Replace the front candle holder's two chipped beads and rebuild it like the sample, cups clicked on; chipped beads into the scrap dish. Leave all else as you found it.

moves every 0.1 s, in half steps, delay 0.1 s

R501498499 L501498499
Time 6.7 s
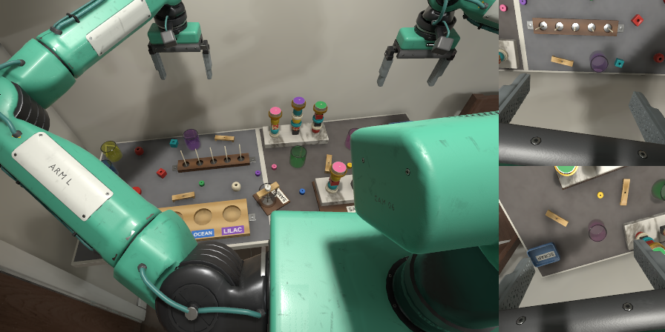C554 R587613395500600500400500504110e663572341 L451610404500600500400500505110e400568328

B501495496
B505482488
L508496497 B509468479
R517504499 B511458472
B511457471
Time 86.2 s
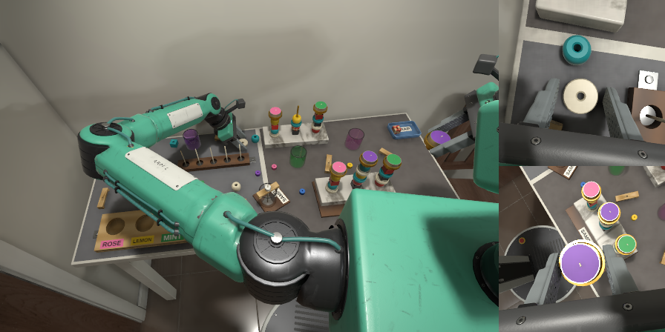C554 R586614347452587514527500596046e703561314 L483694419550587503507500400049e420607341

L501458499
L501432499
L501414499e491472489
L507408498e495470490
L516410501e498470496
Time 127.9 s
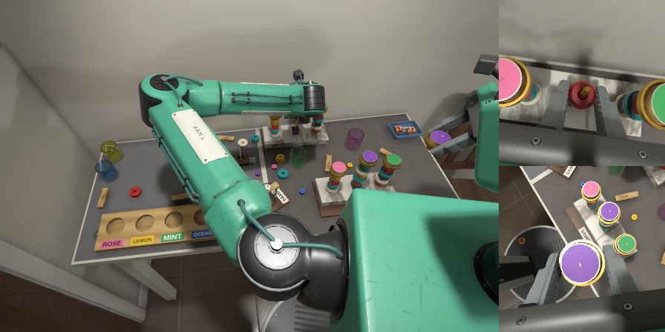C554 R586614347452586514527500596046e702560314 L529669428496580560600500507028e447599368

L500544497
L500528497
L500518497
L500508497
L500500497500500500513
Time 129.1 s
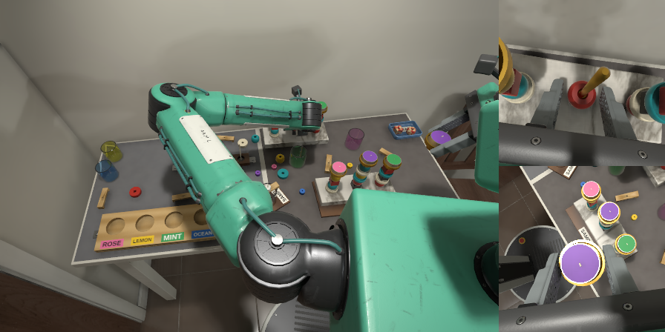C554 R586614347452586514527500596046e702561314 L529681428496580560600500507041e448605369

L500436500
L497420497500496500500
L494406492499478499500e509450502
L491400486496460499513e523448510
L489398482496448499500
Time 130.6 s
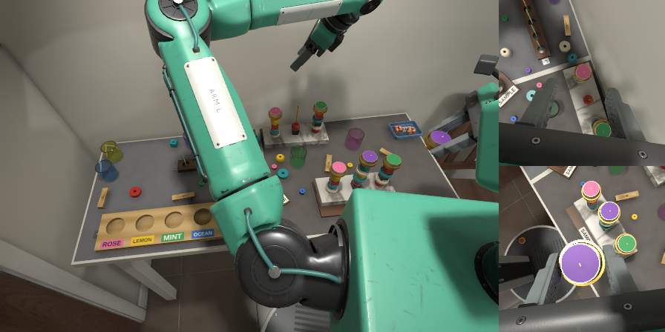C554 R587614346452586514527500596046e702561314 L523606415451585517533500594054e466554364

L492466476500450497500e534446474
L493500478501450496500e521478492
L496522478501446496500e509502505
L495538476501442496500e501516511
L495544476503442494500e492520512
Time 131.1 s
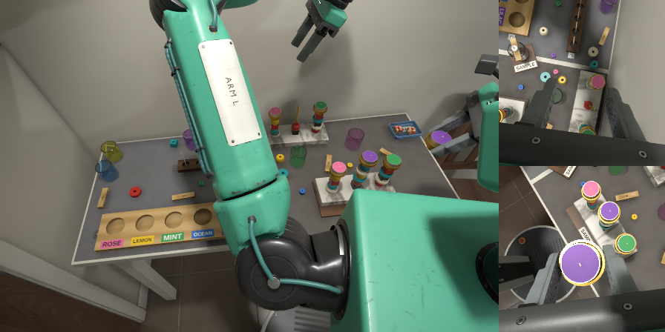C554 R587614346452586514527500596046e702561314 L521599409452587492483499599054e473542359

L496544475503442494500e488520510
L496546475501442496500e482524511
L498546476501442496500e475532512
L498546476503442494500e471528508
L499546477504442496500e472520501
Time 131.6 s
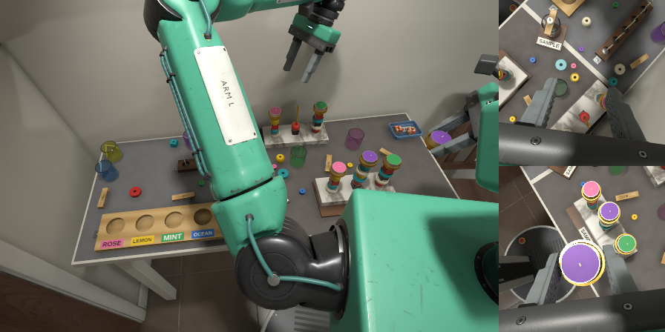C554 R587614346452586514527500596046e702561314 L521612403466589470432499574054e468548361

L498546479506442497500e474516498
L500546479504442498500e463532502
L499544480504444498500e453546503
L498546482504444498500e446556502
L499546483506442497500e446558500
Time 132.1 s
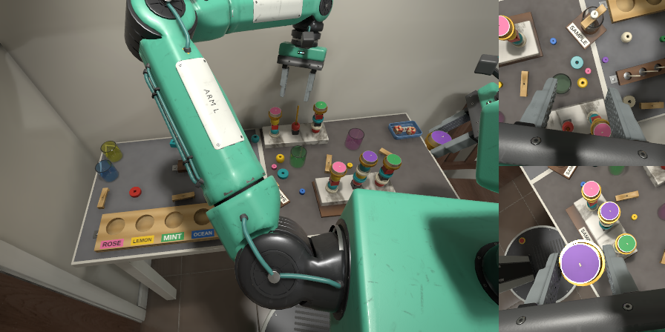C554 R587614346452586514527500596046e702561314 L521625397488591461404499527054e457556360

L499544483506442500500e447552492
L499544480506442500500e456536486
L501544482506442500500e455536484
L499546483504442501500e457540485
L497546486504442501500
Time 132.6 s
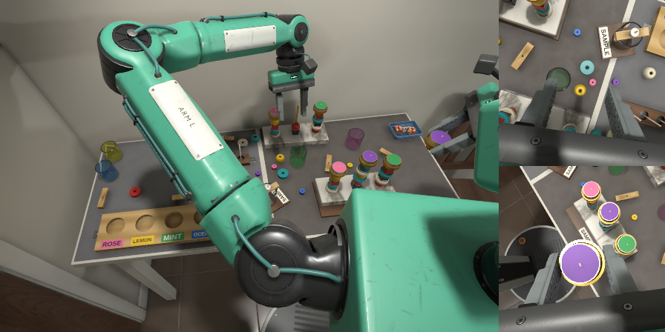C554 R586614346452586514527500596046e702561314 L520639393510593465404499471054e442568357

L497544486506442503500
L498544485504442504500e467528480
L498544485503442503500e468534482
L497546486503442503500e471530481
L495544487503442503500e474536484
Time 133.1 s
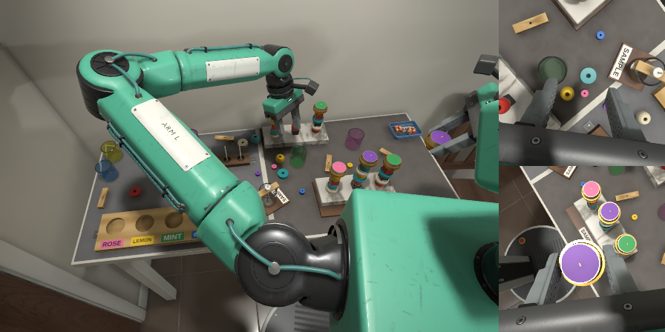C554 R586614346452586514527500596046e702561314 L520652389524595478434499424054e432576351

L495544485502442504500e475534486
L495544485502442504500e480528487
L495546487503442506500
L495548487503446506500e493522496
L497556489502458504500e492538500
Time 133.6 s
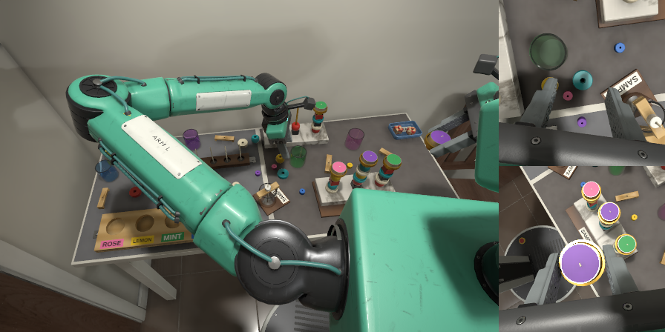C554 R586614346452587514527500596046e702561314 L518665386527596495484499401054e426584347

L497562492501474501500e500538508
L497564494500488500500e505532513
L500560497500496500500e505540513
L501544499e506534511
L501526499
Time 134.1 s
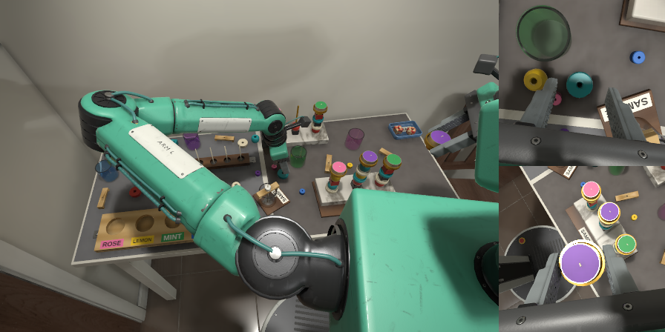C554 R586614347452587514527500596046e702561314 L517682385526597502507500400054e425594348

L500510497
hold
hold
L500508497
L500520497
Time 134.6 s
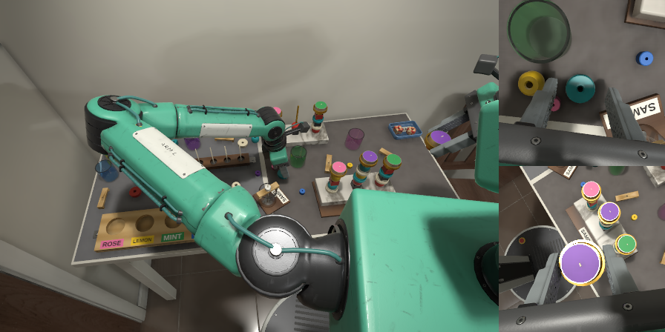C554 R586614346452587514527500596046e702561314 L517686385526597502507500400054e426596349

L500528497
L499528499
L499524499
L500516497
hold
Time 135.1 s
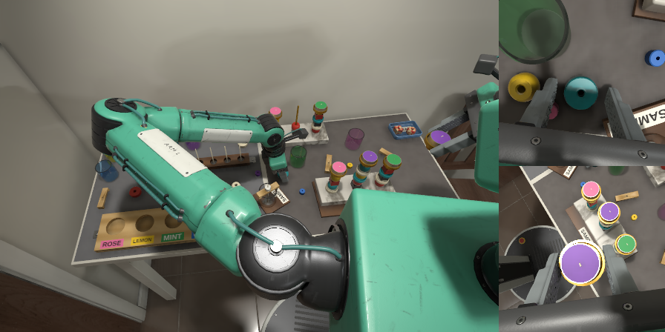C554 R586614347452587514527500596046e702561314 L517693385526597502507500400054e427599350

L501500499
L501498499500500500470
hold
hold
hold
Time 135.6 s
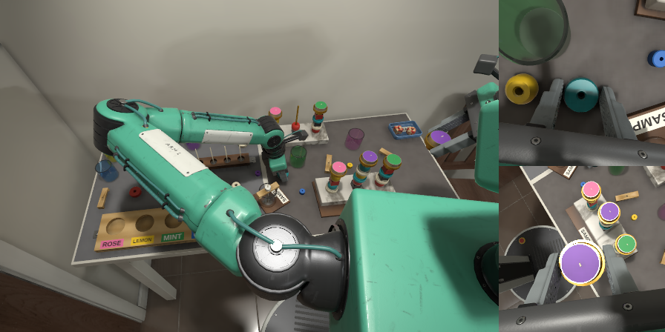C554 R586614347452587514527500596046e702561314 L517694385526597502507500400035e427600350

hold
hold
L501480499
L501460499
L500438500e490472488
L500420506e492466488
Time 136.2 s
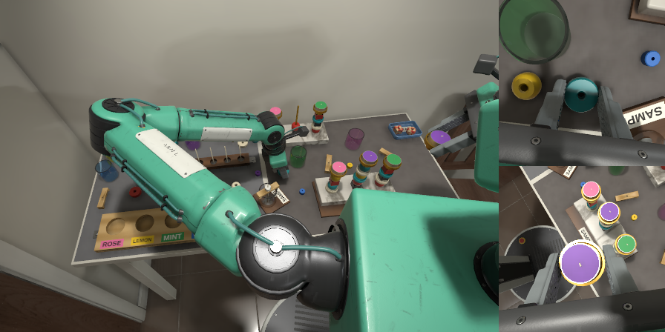C554 R586614347452587514527500596046e702561314 L517688385526597502507500400035e426598349

L505416524e500470497
L511422548e513472512
L513432569e528470526
L515438581
L517440586
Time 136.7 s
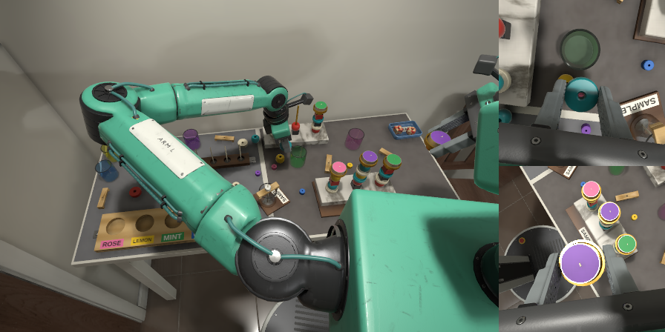C554 R586614347452587514527500596046e702561314 L519668397526597501507499400035e428590350

L517440586
L515442581
L515448576e544480535
L511458565
L511472548
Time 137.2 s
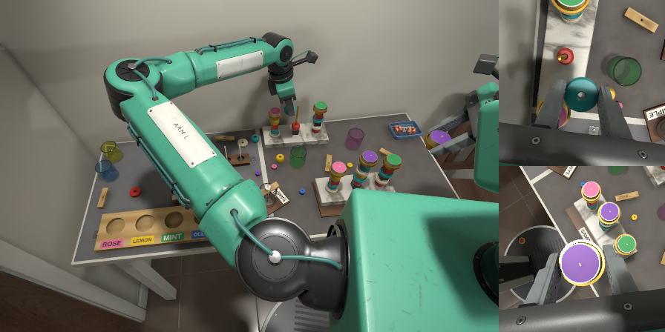C554 R586614347452587514527500596046e702561314 L523652420526597501507499400035e438584359

L504492528
L502508510
L500508500
L500502497
hold
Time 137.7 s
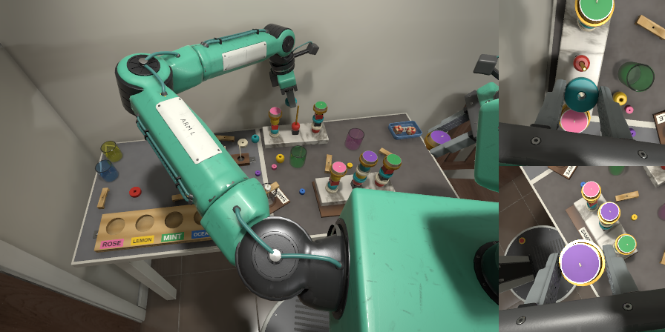C554 R586614346452587514527500596046e702561314 L524652426526597501507500400035e443584363

hold
L513500498
L524502500
L530506500
L528510499
L517514499
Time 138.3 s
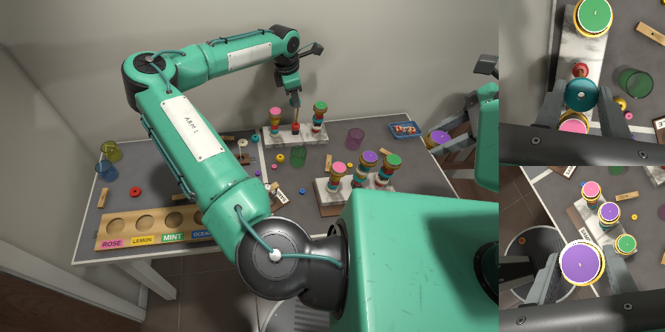C554 R586614347452587514527500596046e702561314 L528653426526597501507499400035e445584365

L507518498
L500530497e507510507
L499544499e507512507
L499556499
L500562497
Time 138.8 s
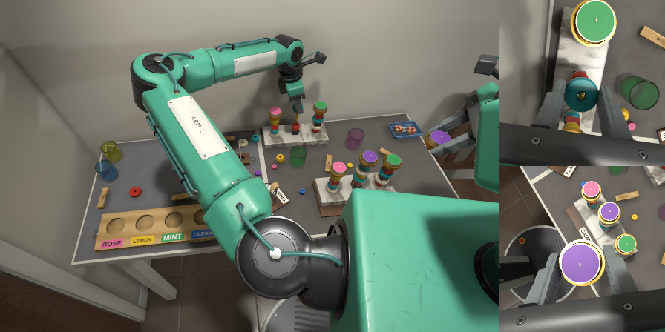C554 R586614346452587514527500596046e702561314 L530661426526597501507500400035e448587367

L500556497
L500542497
L500528497
L500518497
L501508499
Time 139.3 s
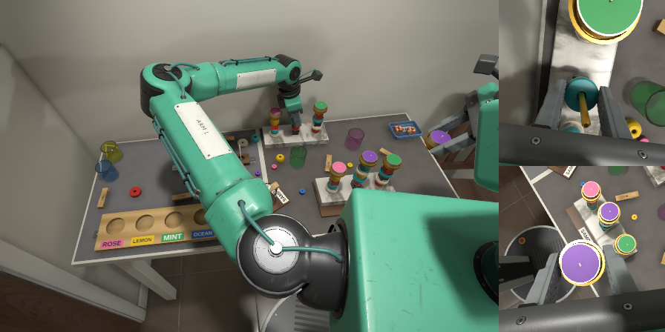C554 R586614347452587514527500596046e702561314 L530675426526597501507499400035e449593368

L500502497501500501514
L500498497
hold
hold
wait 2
L500480497
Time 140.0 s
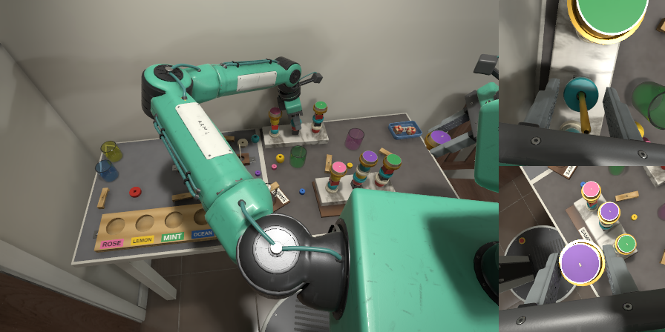C554 R586614347452586514527500596046e702561314 L530676426525597502507500400049e449594369

L498460496
L497434492500498497500e488472489
L492414485500498497497e485458484
L488402478500496497500
L486402471500494497500
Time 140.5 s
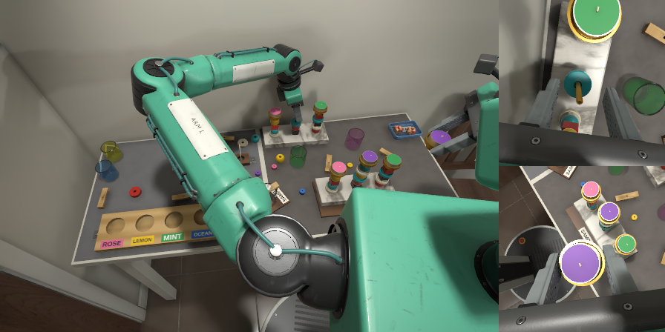C554 R586614347452586514527500596046e702561314 L530663425527596502508500400046e446587366

L483418465500494497500
L478446461501494496500
L475496456500492494500
L474540452501492493500
L474572452501492493500e460530469
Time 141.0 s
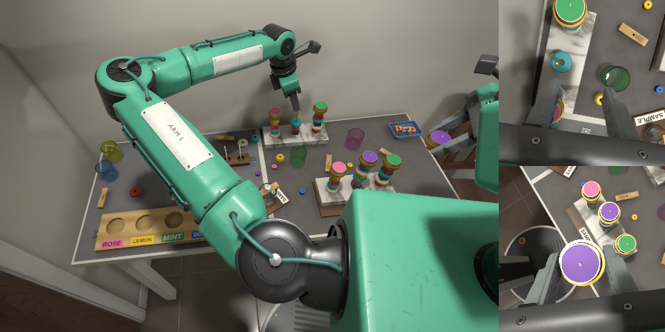C554 R587614346452586514527500596046e702561314 L524647415530595505515501401046e435583356

L475584453500492494500e468530473
L477586454500492494500e469536474
L478582459500492494500e471538476
L482572467501494496500e484530485
L489558476500496497500
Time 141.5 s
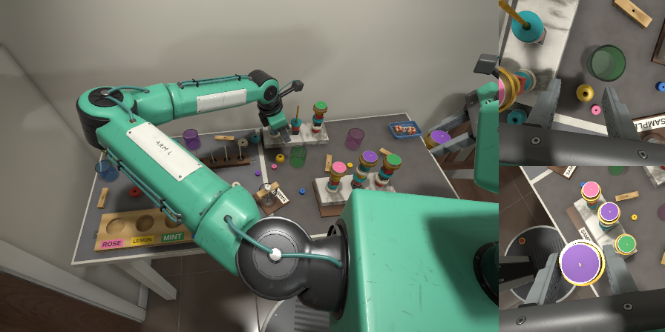C554 R586614347452586514527500596046e702561314 L518669403535593508522500403046e425592347

L495538487
L498522493
L498510496
L500502497
hold
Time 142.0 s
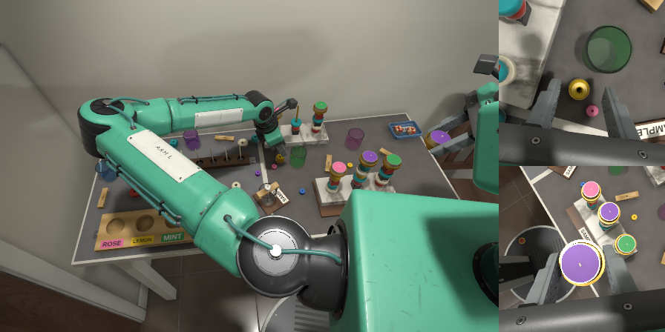C554 R586614347452587514527500596046e702561314 L516679400536593509524499403046e424596346

hold
L501506499
L500520497503500500500
L500536497
L500548497
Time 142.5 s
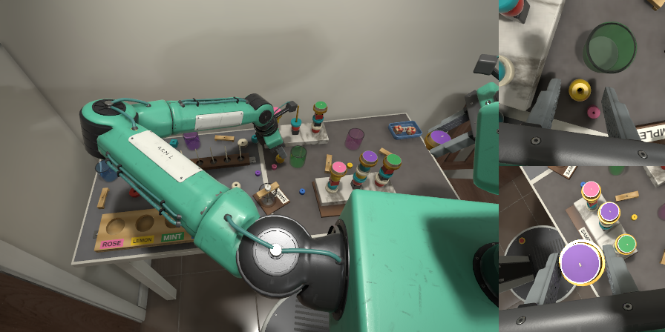C554 R586614347452587514527500596046e702561314 L516683400536593510524501403046e424597347

L500546497
L500534497e512510514
L500522497e509502511
L500514497
L501506499
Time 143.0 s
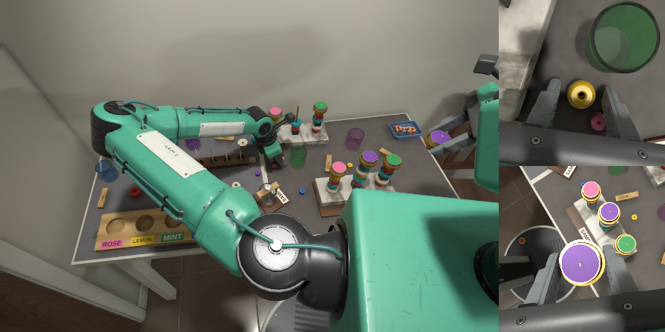C554 R586614347452587514527500596046e702561314 L515693400536593509524500403046e426600349

hold
hold
L500498497500500500470
hold
hold
hold
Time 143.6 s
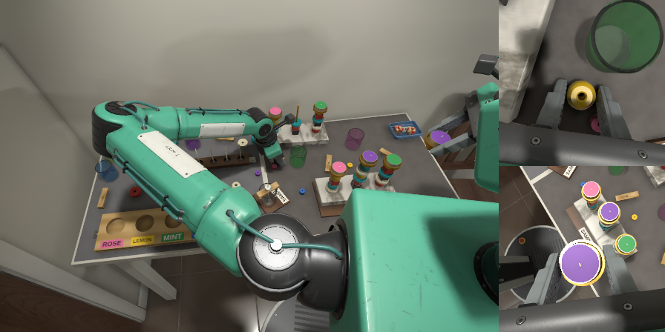C554 R586614347452587514527500596046e702561314 L516694400536593509524500403029e426601350

hold
hold
L500482500
L500462500
L501438499
L503420500
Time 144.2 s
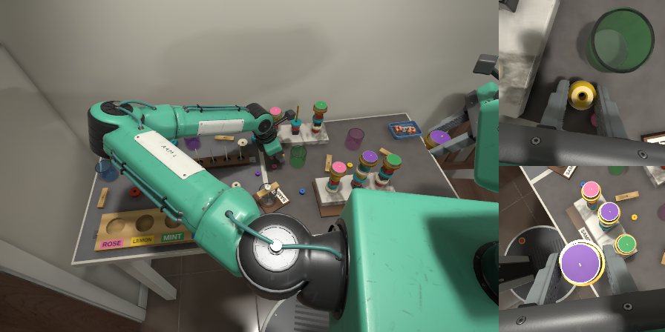C554 R586614347452587514527500596046e702561314 L515688400536593510524501403028e425599348

L506412511e497468494
L509414519e507466504
L516418536
L519422550
L525428561
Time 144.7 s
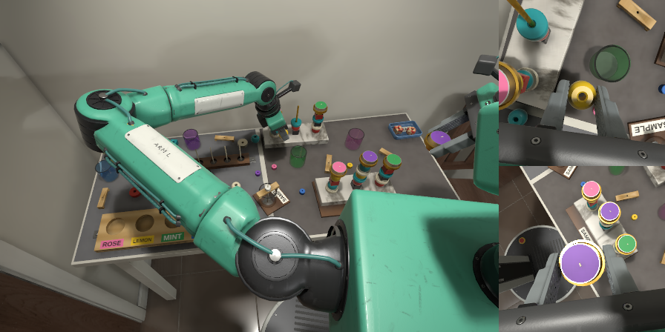C554 R586614347452587514527500596046e702561314 L518665407536593509524500403028e425592347

L527440568
L526454564
L521466551e540480534
L514476535e529486524
L508486518
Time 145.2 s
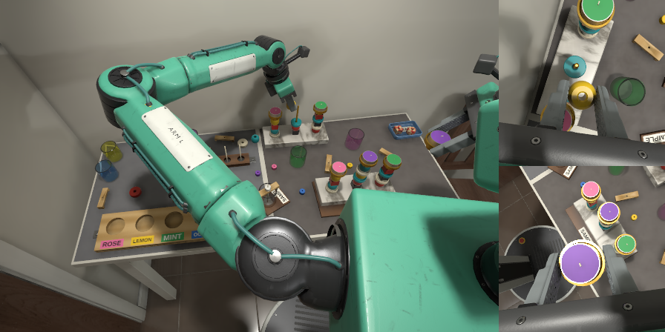C554 R586614347452587514527500596046e702561314 L524652423536593509524500403028e435586357

L503494506
L500498500
hold
hold
L516500501
L529502504
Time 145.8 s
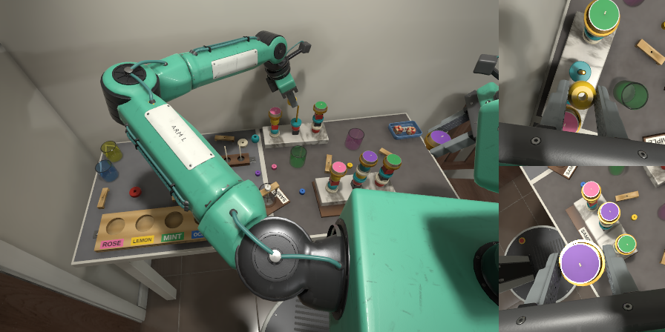C554 R586614347452587514527500596046e702561314 L525651425537593509524500403028e437585358

L529510504
L520516502
L508518500500498500500
L503524497
L500542497
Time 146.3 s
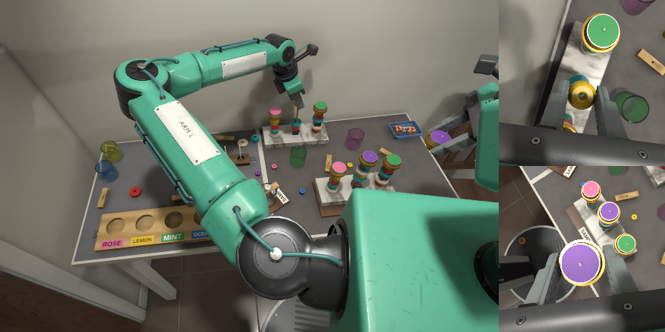C554 R587614347452586514527500596046e702561314 L530655427536593509525500403028e441587362

L500558497e508522510
L501560499e512518511
L501554499
L500538497
L500520497
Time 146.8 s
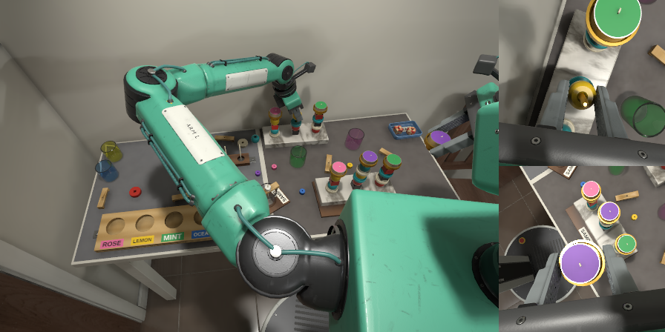C554 R586614347452587514527500596046e702561314 L530670427536593509525500403028e443592364

L499508499
L500502497500500500513
hold
hold
hold
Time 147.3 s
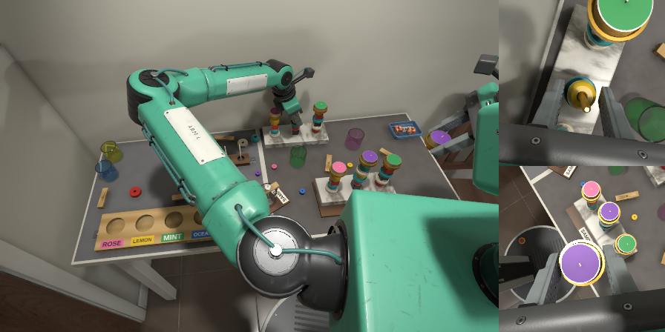C554 R586614346452586514527500596046e702561314 L530673426536593509525500403041e443593364

hold
hold
L499480499
L494462497
L483440495501502499500
L466424493501504499513
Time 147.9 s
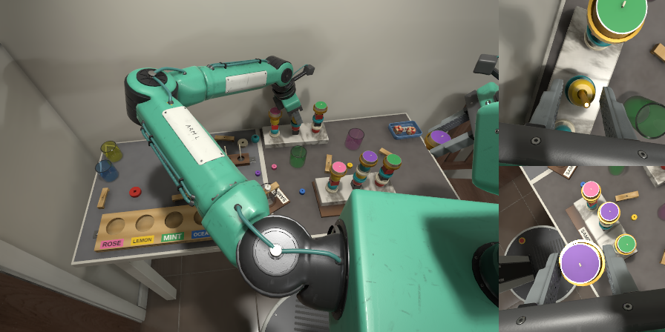C554 R586614347452586514527500596046e702561314 L530669427536593509525500403041e442592363

L444426490501506496500e459480462
L427434488501508493500
L416456485501510493500
L410482486501510493500
L417520487501510493500
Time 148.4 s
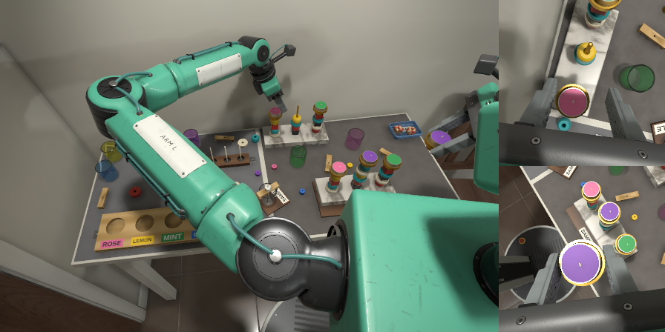C554 R586614346452586514527500596046e702561314 L513652424541591508518501402054e429589351

L427556488500508494500
L436576490500506494500e478528474
L444582490501506496500
L447582490500506497500
L451576491500506497500
